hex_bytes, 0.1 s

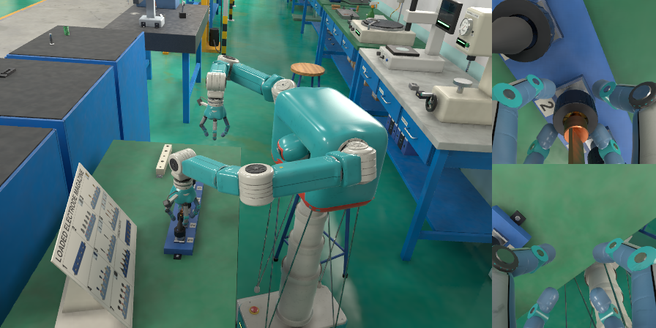R -74 744 1475, 0 100 0, 100 0 5, 47, tips 0 -30 123, 30 0 123, 0 30 123, -29 0 123. L -153 874 1111, -2 100 0, -95 -2 -32, 47, tips 0 30 123, 30 0 123, 0 -30 123, -30 0 123. Base. Camera 936, 3 51 86, 100 -7 0

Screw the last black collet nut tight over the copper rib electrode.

800800800800800800A0E800800800800800800800800800800800800800800800800800800C1B80079A80079A800800800866800873800800800800800
